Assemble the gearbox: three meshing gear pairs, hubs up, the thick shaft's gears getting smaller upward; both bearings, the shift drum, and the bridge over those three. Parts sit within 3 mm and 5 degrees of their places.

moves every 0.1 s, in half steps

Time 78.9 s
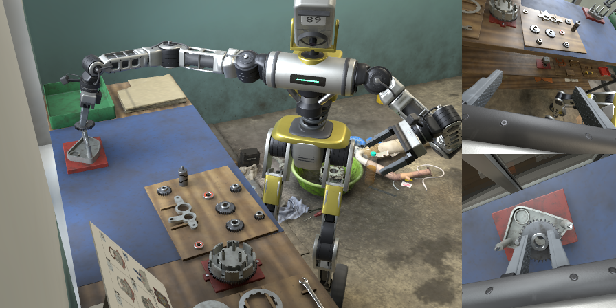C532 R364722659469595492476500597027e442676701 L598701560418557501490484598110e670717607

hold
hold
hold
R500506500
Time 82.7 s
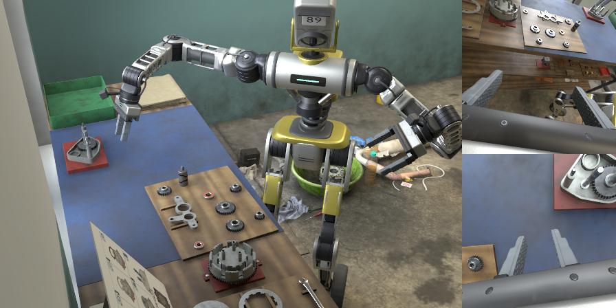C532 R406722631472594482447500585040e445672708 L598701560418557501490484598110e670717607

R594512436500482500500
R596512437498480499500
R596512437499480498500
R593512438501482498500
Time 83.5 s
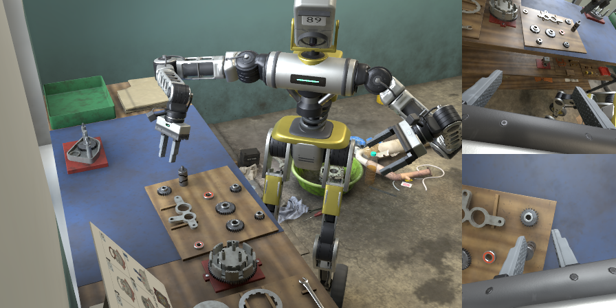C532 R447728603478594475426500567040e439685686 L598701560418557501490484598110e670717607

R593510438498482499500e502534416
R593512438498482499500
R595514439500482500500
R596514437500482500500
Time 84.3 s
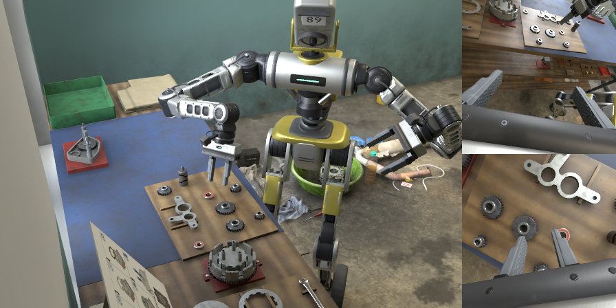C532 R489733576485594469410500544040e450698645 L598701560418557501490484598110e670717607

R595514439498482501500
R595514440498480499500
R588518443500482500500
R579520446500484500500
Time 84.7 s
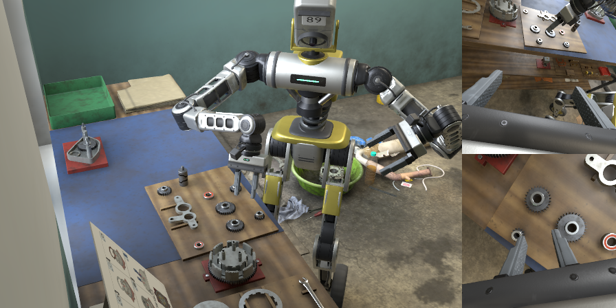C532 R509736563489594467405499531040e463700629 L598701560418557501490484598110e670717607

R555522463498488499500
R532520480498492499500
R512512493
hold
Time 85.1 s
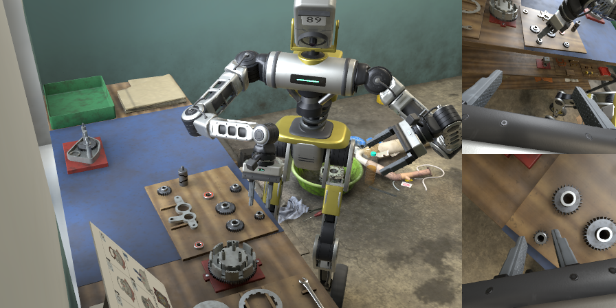C532 R517740558491594467403500525040e470702623 L598701560418557501490484598110e670717607

R500500500
hold
R498502499
R500508500500502500500
R500518500500504500500
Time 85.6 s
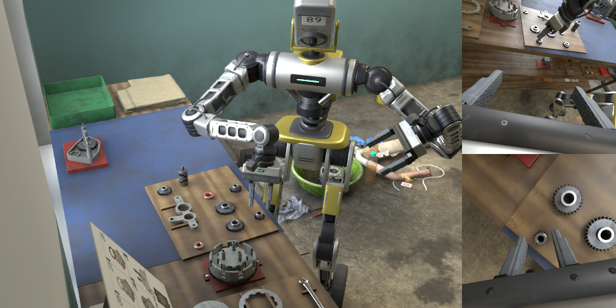C532 R517741558491594466403500526040e470702624 L598701560418557501490484598110e670717607

R500528500500504500500
R499534502
R499528502
R498518499
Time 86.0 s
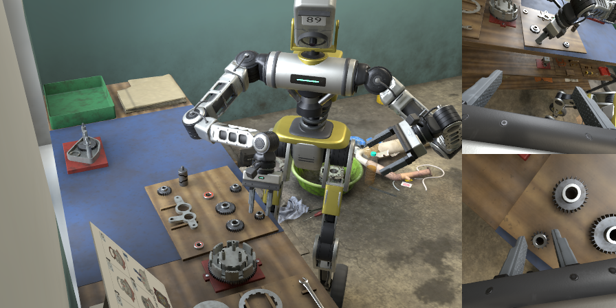C532 R517747558490594467404500527040e470705624 L598701560418557501490484598110e670717607

R500510500
hold
hold
R500500500500502500460
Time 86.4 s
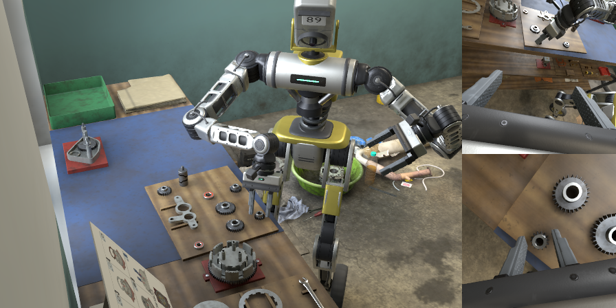C532 R517748558490594467404500527040e470706625 L598701560418557501490484598110e670717607

hold
hold
hold
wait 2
R498482499
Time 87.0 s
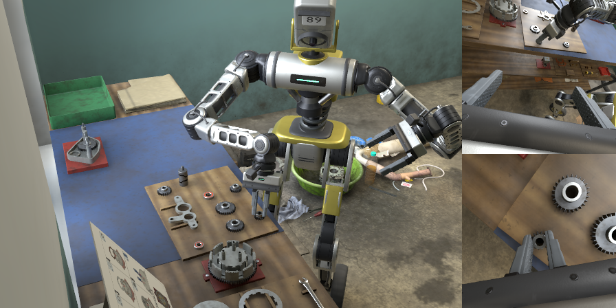C532 R517748558490594467404500528021e470706625 L598701560418557501490484598110e670717607

R493462504500502500500
R471444517500508500500
R446440533500512500500
R424450544500514500500
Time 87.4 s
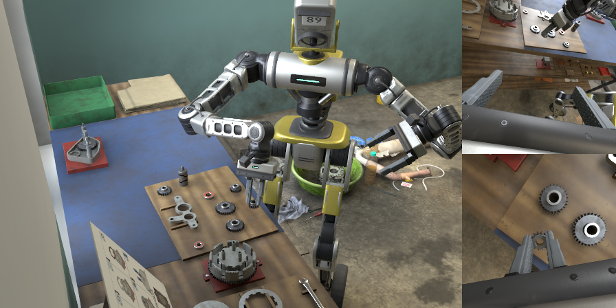C532 R511738561489594467405500533021e465701627 L598701560418557501490484598110e670717607

R414466551500514500500
R409478554500514500500
R409486554500514500500
R409490554502514501500e448482577
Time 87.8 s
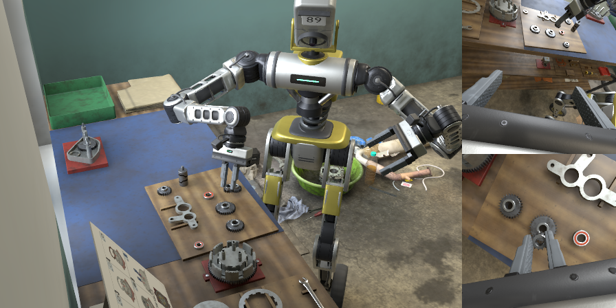C532 R492732573485593468409500542021e452698642 L598701560418557501490484598110e670717607

R408490556502514501500e454476581
R408488556500514500500
R408490556500512500500
R409492554502512501500
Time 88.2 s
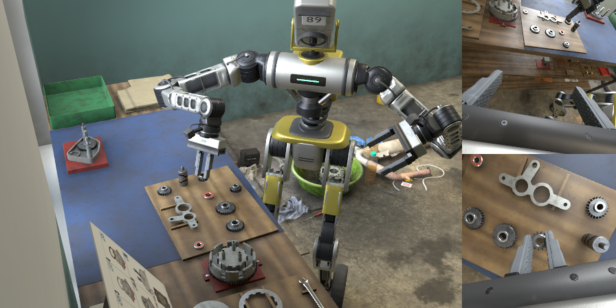C532 R471730585482594469414500551021e442693661 L598701560418557501490484598110e670717607

R409492554502514501500
R407490554500514500500
R406490556500514500500
R408488556500514500500
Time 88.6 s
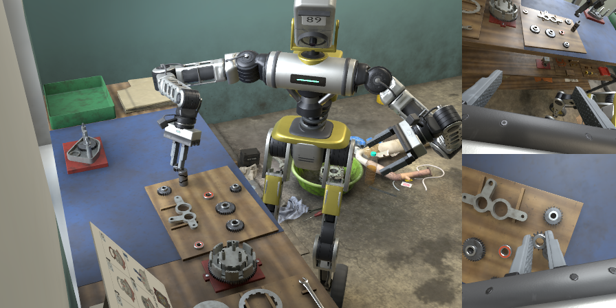C532 R451728597479594472420500560021e439687680 L598701560418557501490484598110e670717607

R409488554500514500500
R409490554500514500500
R408492556500514500500
R408490556499514502500
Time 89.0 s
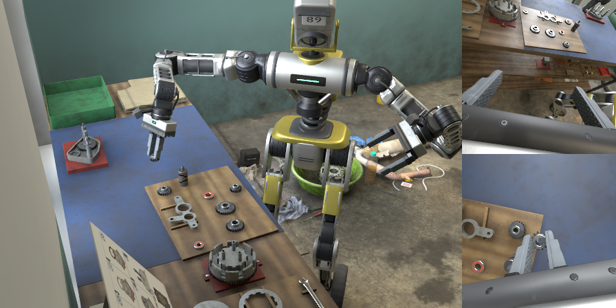C532 R431726609477594474427500568021e440680695 L598701560418557501490484598110e670717607

R408488556501514502500
R409488554502514501500
R409490554500514500500
R408490556500514500500
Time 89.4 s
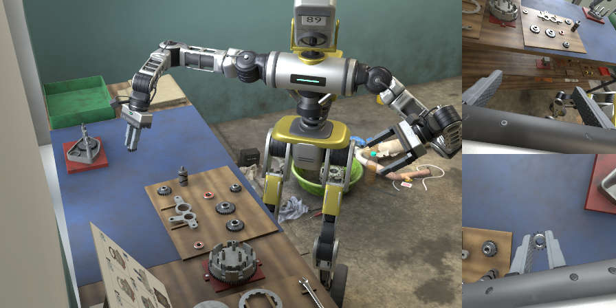C532 R411723621474594477434500575021e443675703 L598701560418557501490484598110e670717607

R408490556500514500500
R408490556499514502500e503500511
R408490556499514502500
R408490556499514502500
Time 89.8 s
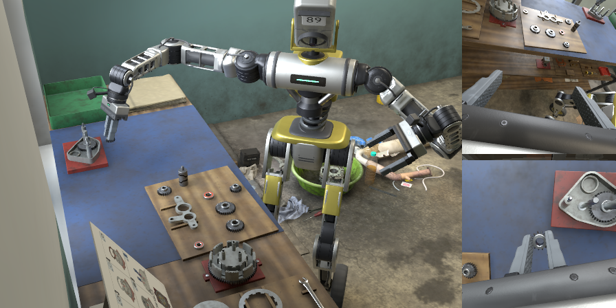C532 R390721633472594480442500582021e444674706 L598701560418557501490484598110e670717607

R411494555502514501500
R416502552502514501500
R424510546500512500500
R446514531499508502500
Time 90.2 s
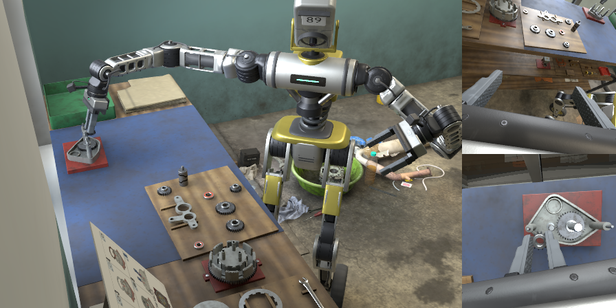C532 R372721644470594483451500587021e442676702 L598701560418557501490484598110e670717607

R471516515501506502500
R490512506
hold
hold
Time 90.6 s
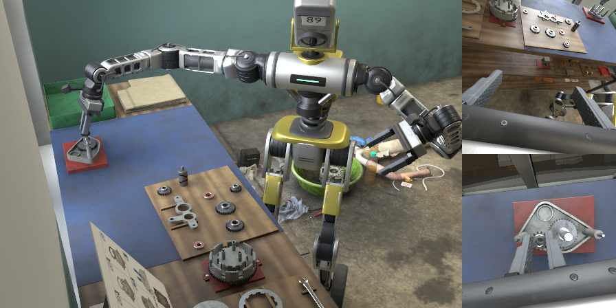C532 R368724647469594484453499588021e442677700 L598701560418557501490484598110e670717607

hold
R500508500
R500516500
R500518500
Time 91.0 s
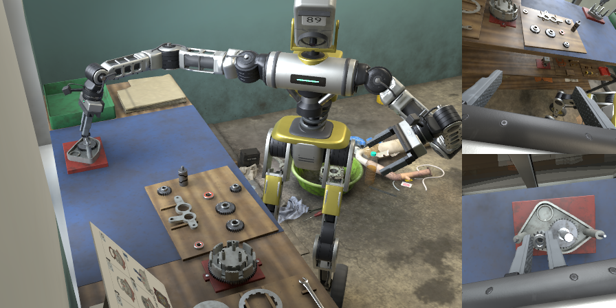C532 R368725647469594484453499588021e442677700 L598701560418557501490484598110e670717607

R500520500
R500532500
R500544500
R500550500
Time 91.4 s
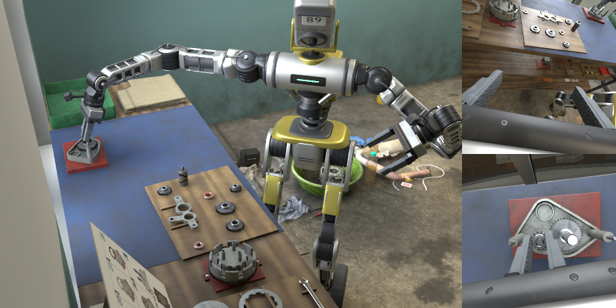C532 R368732647469594484453499588021e442677700 L598701560418557501490484598110e670717607

R500550500
R500538500
R500524500
R500518500
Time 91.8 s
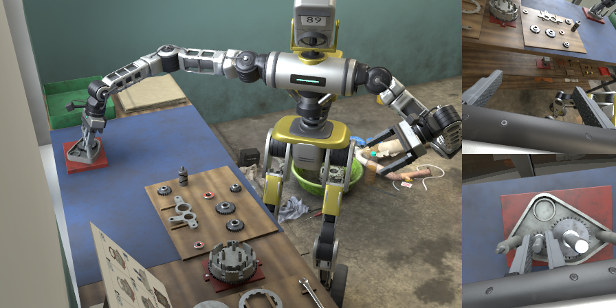C532 R368741647469594484453499588021e441678699 L598701560418557501490484598110e670717607

R500516500
hold
hold
R502500501
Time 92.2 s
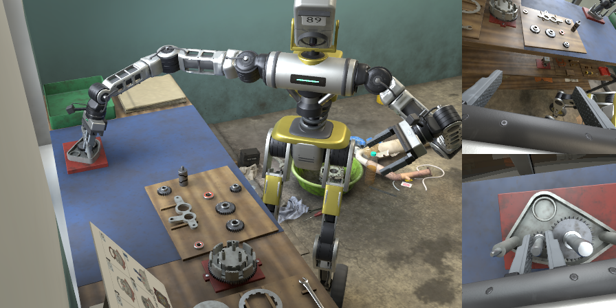C532 R368743647469594484453499588021e441679699 L598701560418557501490484598110e670717607

hold
R500500500
R500500500500502500510
R500500500500502500508
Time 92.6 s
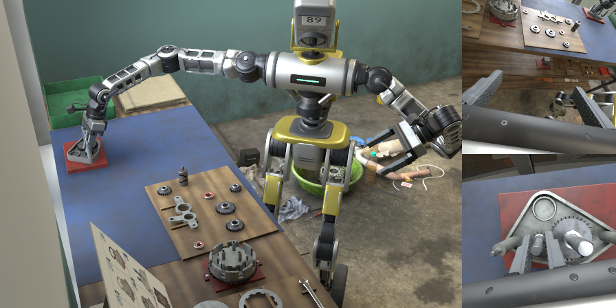C532 R368743647469594484454499589025e441679699 L598701560418557501490484598110e670717607

R500500500500500500500
hold
hold
hold
R500480500
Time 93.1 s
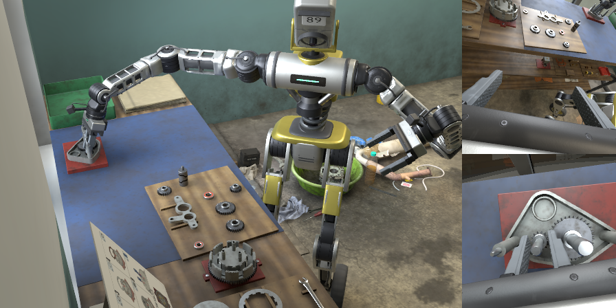C532 R368743647469594484454499589029e441679699 L598701560418557501490484598110e670717607

R500458500
R500434500
R505422497500498500516
R527434483500494500500
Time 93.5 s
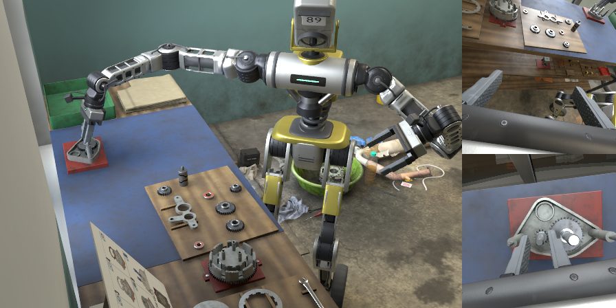C532 R368730646469594484453499588030e442677701 L598701560418557501490484598110e670717607

R553456464500492500500
R573480451501490498500
R588494443501488498500
R595504439500486500500
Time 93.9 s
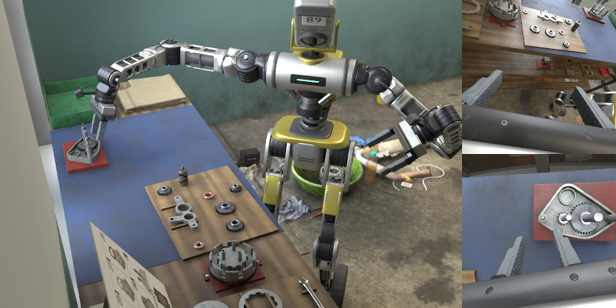C532 R383724637470594482446499584045e443674704 L598701560418557501490484598110e670717607

R597510439500486500500
R595512439501486498500
R596512437499486498500
R596512437499486498500
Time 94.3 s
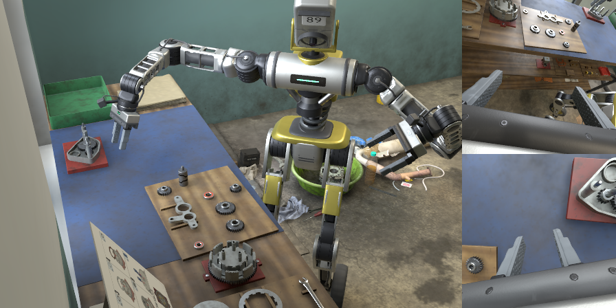C532 R405726623472594479438499578045e443674704 L598701560418557501490484598110e670717607

R595512439501486498500
R595512439500486500500
R595512439500486500500
R595512439501486498500
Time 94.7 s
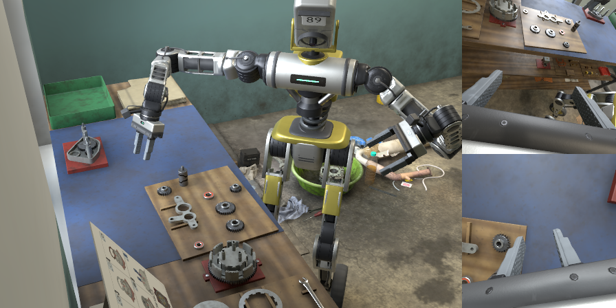C532 R426729610475594476430499571045e440680695 L598701560418557501490484598110e670717607

R593512438501486498500e489532439
R595512439500486500500e493528432
R595510439498488499500
R595512439501488498500
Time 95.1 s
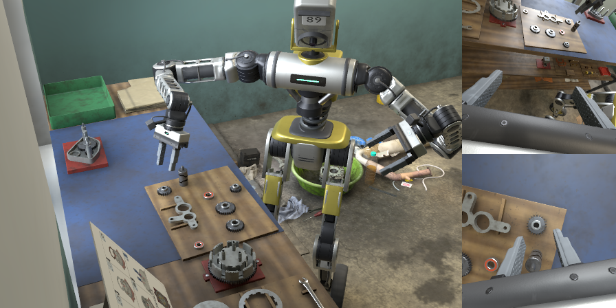C532 R446731597478594473423500564045e439687680 L598701560418557501490484598110e670717607

R595512439501486498500
R595512439500486500500
R595512439500486500500
R595512439500486500500
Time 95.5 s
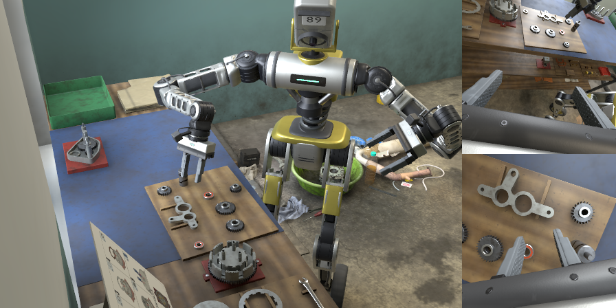C532 R467734583481594472417500556045e443695661 L598701560418557501490484598110e670717607

R595514440498486499500
R590518443498488499500
R580520449500488500500e539512430
R557522464501490498500
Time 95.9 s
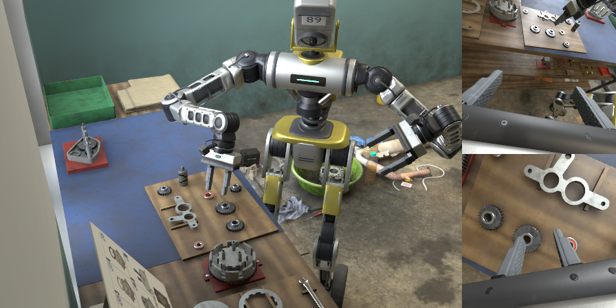C532 R487738571483594470412500548045e452700643 L598701560418557501490484598110e670717607

R532520480
R512512493500498500500
R505504497
hold
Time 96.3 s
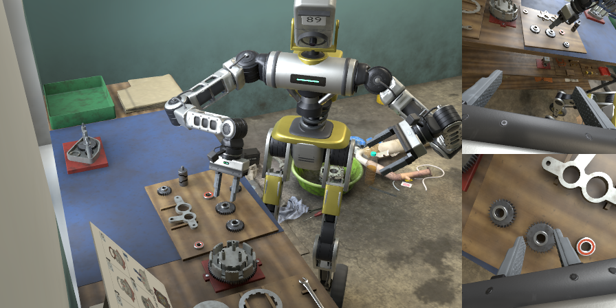C532 R491740568484594470411500545045e454701639 L598701560418557501490484598110e670717607

R500500500
hold
R500508500
R500518500
R500528500
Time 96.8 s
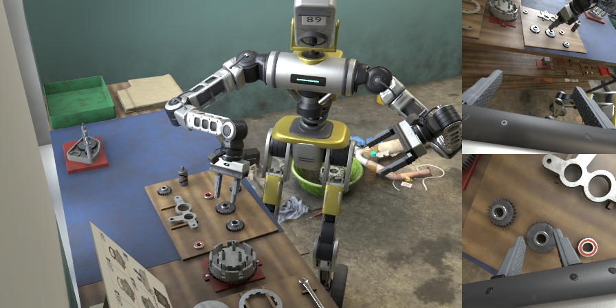C532 R491742568485594470411500545045e454702640 L598701560418557501490484598110e670717607

R498532499
R500528500
R499518502
R500508500498500499500
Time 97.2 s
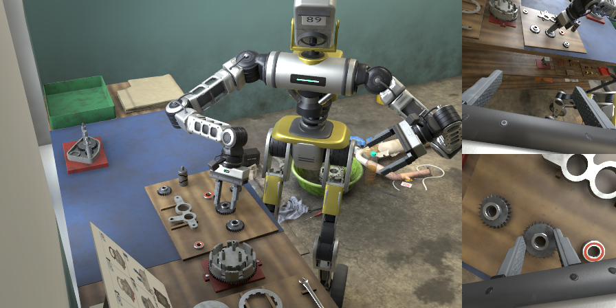C532 R491748568485594470411500545045e455704641 L598701560418557501490484598110e670717607

hold
hold
R500500500500500500460
R500500500500500500460
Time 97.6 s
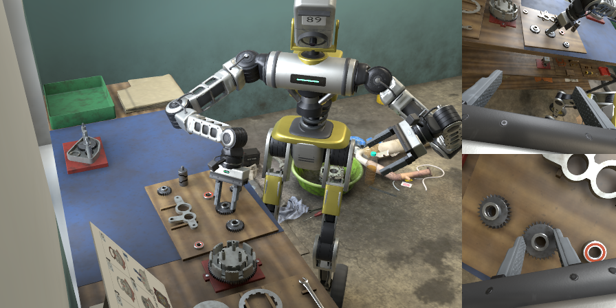C532 R491748568485594469411501545040e454704641 L598701560418557501490484598110e670717607

R500500500500500500460
R500500500
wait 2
R499482502
R497460503500502500500
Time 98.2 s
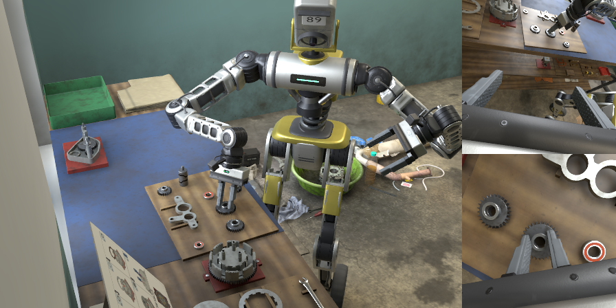C532 R491747569485594469411500545026e454704641 L598701560418557501490484598110e670717607

R486432507500508500500
R473414517500512500500
R454416533500512500500
R436432547500512500500
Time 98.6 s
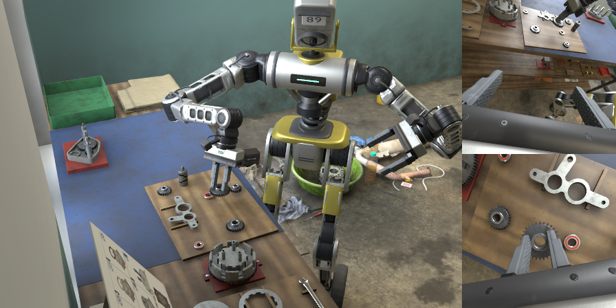C532 R485731573483594470414501552026e451697643 L598701560418557501490484598110e670717607

R423454556500512500500
R416472558500512500500
R413486562502512501500
R413492564502512501500
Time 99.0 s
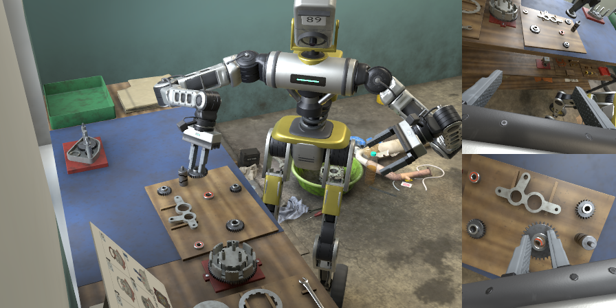C532 R467724585480594472419501559026e442692660 L598701560418557501490484598110e670717607

R413494564500514500500
R411494561500514500500
R413496562500512500500
R413494564500512500500
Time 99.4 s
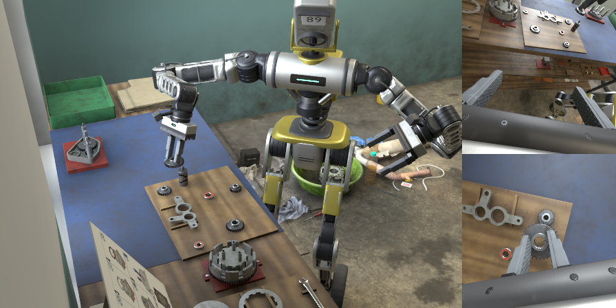C532 R448723599478594474426501567026e439686680 L598701560418557501490484598110e670717607

R411494563499512502500
R411494563499514502500
R413494564502514501500
R413494564502512501500
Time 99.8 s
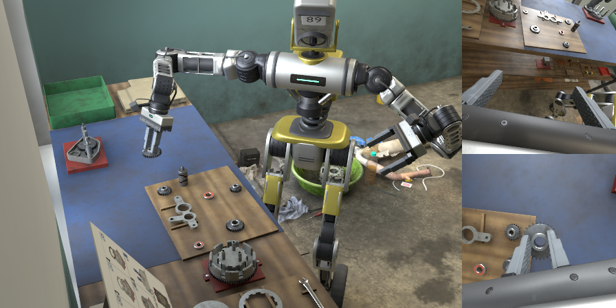C532 R429722612475594477433500574026e441678697 L598701560418557501490484598110e670717607

R413494562500512500500
R413494564500512500500
R413494564500514500500e515482537
R413494564499514502500e513492530
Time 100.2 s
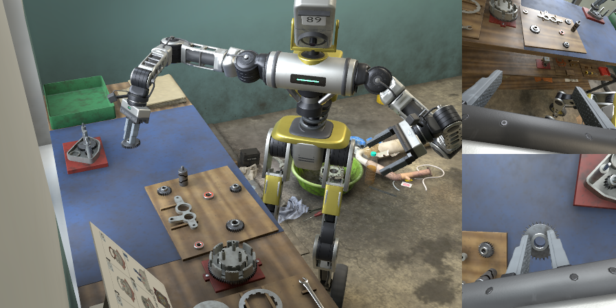C532 R409721626473594479440501580026e444673707 L598701560418557501490484598110e670717607

R413494562499512502500e509490519
R413494562500512500500e507494514
R413494564502512501500
R413494564499512502500
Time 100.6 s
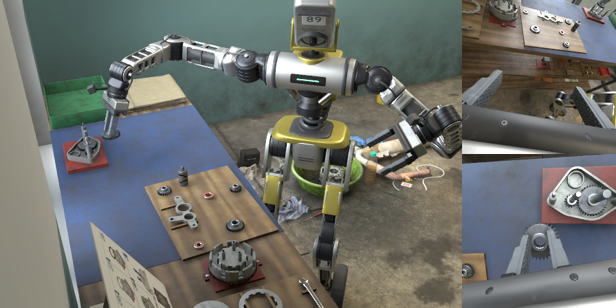C532 R390720639471594481447501585026e445672710 L598701560418557501490484598110e670717607

R413498564499514502500
R413498562500514500500
R419504557502512501500
R428512551502510501500
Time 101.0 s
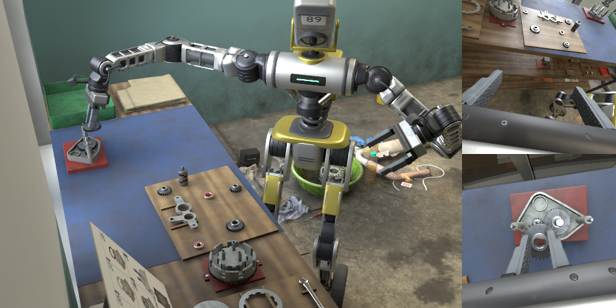C532 R371720653470594484456501590026e444673706 L598701560418557501490484598110e670717607

R451516535499508502500
R474518518499506502500
R492510508
R498502501
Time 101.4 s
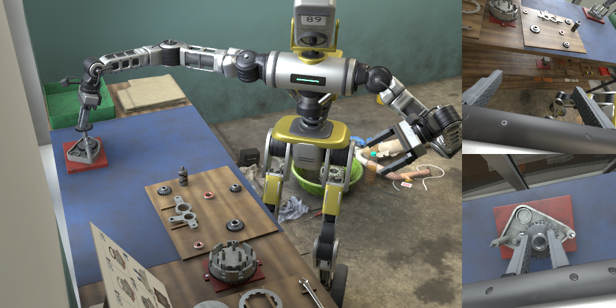C532 R364724658469594485460501591026e443675703 L598701560418557501490484598110e670717607

hold
hold
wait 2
R502506499
R502514499
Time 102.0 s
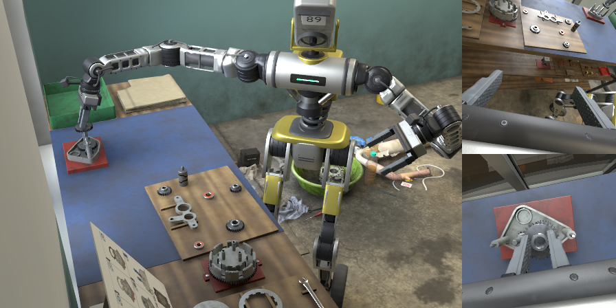C532 R364724658469594485460501591026e443675703 L598701560418557501490484598110e670717607

R500516500
R500516500
R502522501
R502530501
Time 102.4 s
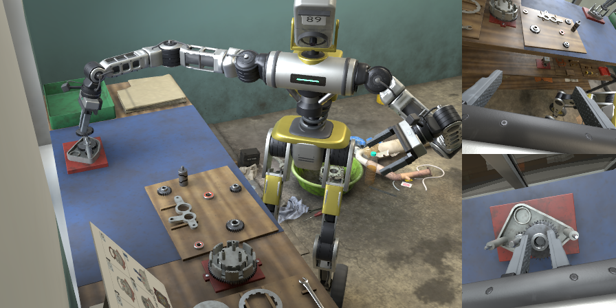C532 R364729658469594486460500592026e443675703 L598701560418557501490484598110e670717607

R500538500
R500544500
R500536500
R500522500
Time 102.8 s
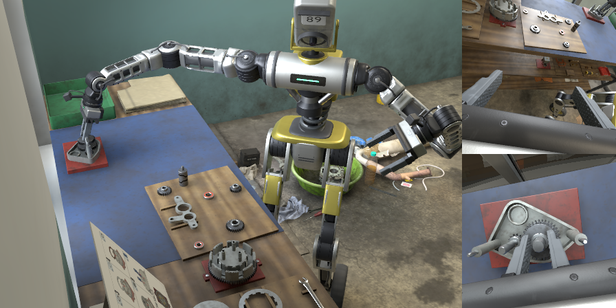C532 R364737658469594486460501591026e442676703 L598701560418557501490484598110e670717607

hold
hold
hold
R500502500500498500510
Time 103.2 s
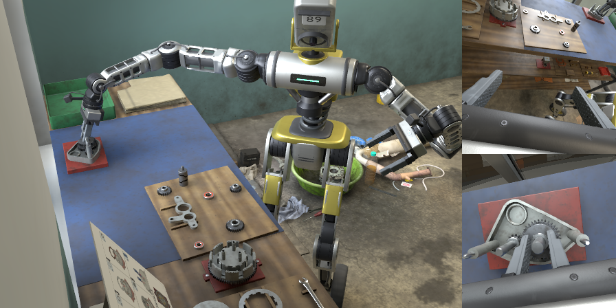C532 R364738658469594486460501591026e442676702 L598701560418557501490484598110e670717607

R500502500500498500507
hold
hold
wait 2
R500480500
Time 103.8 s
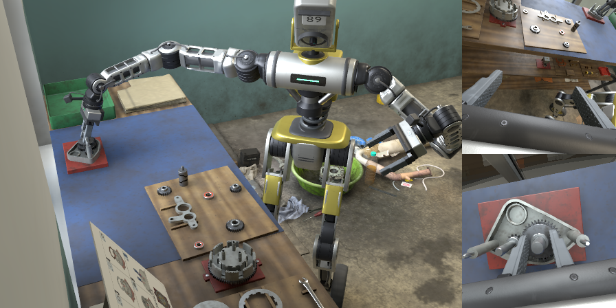C532 R364738658469594485459501591033e442676702 L598701560418557501490484598110e670717607

R502458499
R507432496500498500500
R519418491500494500506
R548432476500490500500
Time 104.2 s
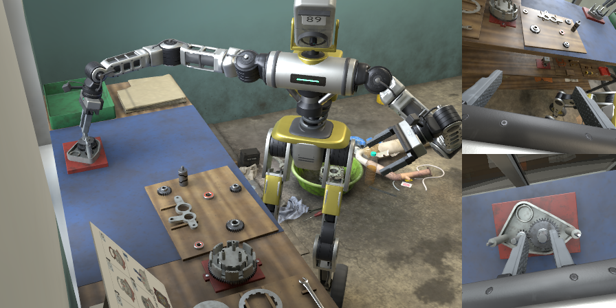C532 R366725657469594485457501590039e443674705 L598701560418557501490484598110e670717607

R577460459501486498500e519484538
R594486451501486498500
R601502448501486498500
R603512449501484498500
